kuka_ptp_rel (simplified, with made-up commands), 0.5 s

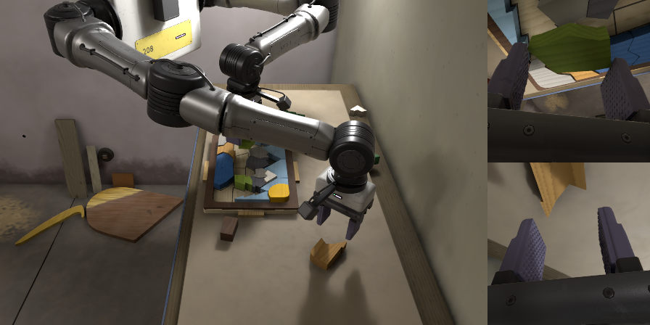R joints 88 13 -102 35 -81 82 -67, 723 -196 73, 0 0 -100, -100 3 0, 51. L joints 90 6 -96 103 89 -85 103, 408 -81 100, 0 1 -100, 10 -100 -1, 70. Torso joints 411. Base. Camera 915 -758 653, -47 64 -61, 80 60 0

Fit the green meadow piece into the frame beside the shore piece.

R: PTP_REL {A1 -0.02, A2 -0.05, A3 0.00, A4 -0.17, A5 0.00, A6 0.01, A7 -0.11}
L: PTP_REL {A1 -1.79, A2 -2.79, A3 -1.05, A4 -2.71, A5 -1.38, A6 0.56, A7 3.69}
L: GRIP(63.1)
